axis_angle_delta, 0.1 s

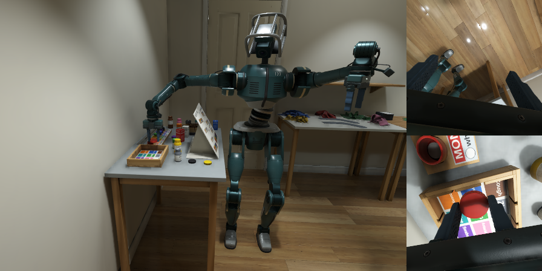R 185 -647 868, 1 1 -100, -3 100 1, 43. L 533 269 1161, 0 1 -100, 71 -71 0, 110. Base. Camera 1455 -254 1299, -95 -7 -29, -8 100 2

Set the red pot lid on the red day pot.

right position: -4.8 -2.8 -0.2; rotation: -0.45 0.83 -0.32 0.2; gripper: 3.8
left position: 0.0 0.0 0.0
base: 0.0 0.0 0.0
